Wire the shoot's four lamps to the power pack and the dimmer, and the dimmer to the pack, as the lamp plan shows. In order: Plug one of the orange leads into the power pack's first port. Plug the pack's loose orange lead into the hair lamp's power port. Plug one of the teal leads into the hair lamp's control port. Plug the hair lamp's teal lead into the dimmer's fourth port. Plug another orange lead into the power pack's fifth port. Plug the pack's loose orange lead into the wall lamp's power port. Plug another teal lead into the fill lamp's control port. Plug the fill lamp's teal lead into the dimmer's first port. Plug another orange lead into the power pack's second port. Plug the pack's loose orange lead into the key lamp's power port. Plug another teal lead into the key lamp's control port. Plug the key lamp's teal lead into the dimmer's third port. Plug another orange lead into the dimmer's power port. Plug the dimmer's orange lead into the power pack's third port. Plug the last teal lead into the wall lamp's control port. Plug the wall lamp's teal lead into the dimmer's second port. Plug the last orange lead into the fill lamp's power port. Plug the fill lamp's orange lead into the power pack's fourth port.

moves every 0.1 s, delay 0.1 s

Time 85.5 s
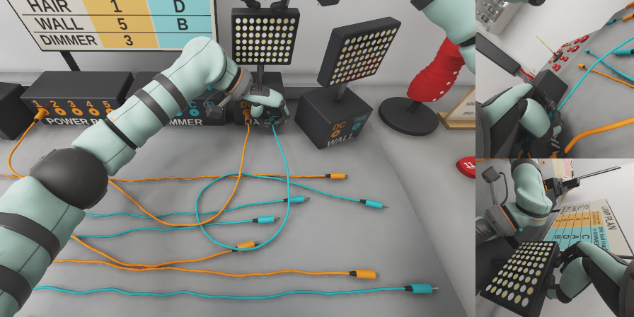C552 R513540368514582556403499526008t514525590i515554592m505536563e577532293 L521592344526597500403526501000t517466588i516457591m505463554e441568292 E500534

L499496506t501481487i504518485m500499499
Ri500501501 L498497507t502480486
L498497509500500500500i505518483
R500500501500500500500 L500500501i505519482
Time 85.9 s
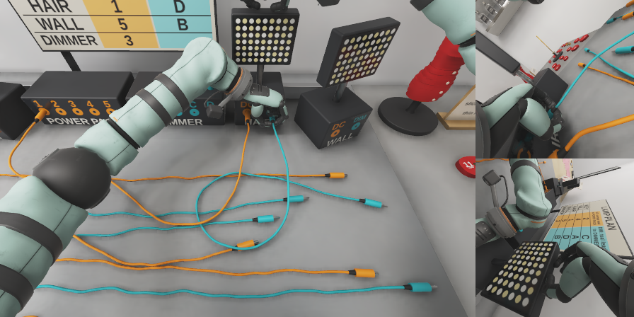C552 R513540368514582556403499526008t515525591i514555592m505536563e577533293 L521592345526597500403526501000t517466590i516459591m505463553e442568293 E500534

Lt501479485
Ri500499500
R500502500i500499499
Rt501499501
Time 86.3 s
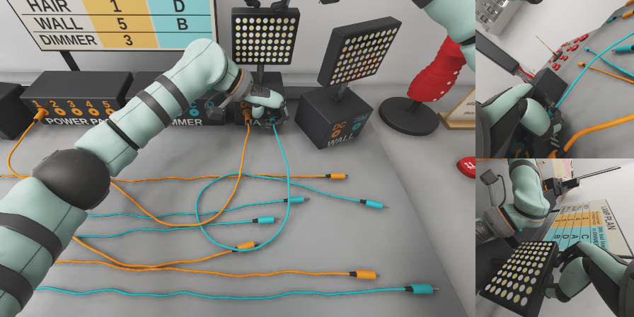C552 R513540367514582556403499526009t517524591i514555593m505536563e577532292 L521592344526597500403526501000t517465590i516459591m505463553e441569292 E500534

Rt500499501
hold
Rt500499501
Rt500499501
Rt499499501 Lt501482487i504516485m500500501
R500501500 Lt499493495i501504494m500501504
Lt498506500i499491499m500501508
Rt500499500 L499498501t497510502i498487501m500500508
